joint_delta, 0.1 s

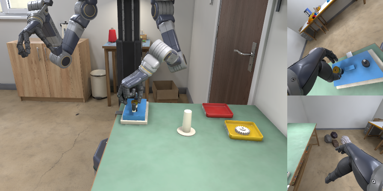R joints 49 37 -25 116 41 -96 36, 498 -275 280, 27 49 -83, 92 -39 7, 96, tips 15 -12 123, 21 106 124, 4 106 125, -13 107 122, -28 104 102. L joints 23 40 -37 75 56 -89 -57, 524 97 85, -1 0 -100, -22 97 0, 41, tips 13 -15 125, 24 -71 125, 6 -71 125, -10 -40 65, -22 -40 57. Torso joints 603. Base. Camera 1362 219 459, -92 -8 -38, -9 100 1

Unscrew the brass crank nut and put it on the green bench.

R500500500498501501499500 L486497497505495509516486t501486498i500500500r500500501l500500502 B500500500
